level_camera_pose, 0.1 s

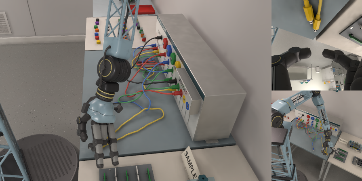R -150 652 529, -34 86 -38, 62 -9 -78, 26, tips 0 -25 158, 30 125 157, 0 24 160, -30 125 157. Camera 1566, 2 62 79, 100 -3 0
R462663382466586462562491422026t500500500i500500500m500500500r500500500

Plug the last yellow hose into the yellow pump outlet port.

R462663382466586463562491422026r500499500
